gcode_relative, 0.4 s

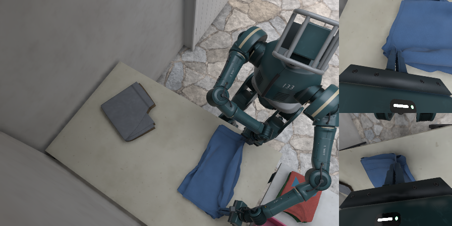R 279 66 50, 12 -29 -95, -24 92 -32, 3. L 636 252 51, 38 -52 -77, -91 -38 -19, 4. Base. Camera 835 157 1498, -23 -31 -92, -75 66 -4

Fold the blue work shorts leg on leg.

T1 G91 G1 X-0.6 Y0.7 Z-8.9 A0.0 B0.0 C0.0 S0.0
T2 G91 G1 X0.6 Y0.9 Z-11.8 A0.0 B0.0 C0.0 S0.0
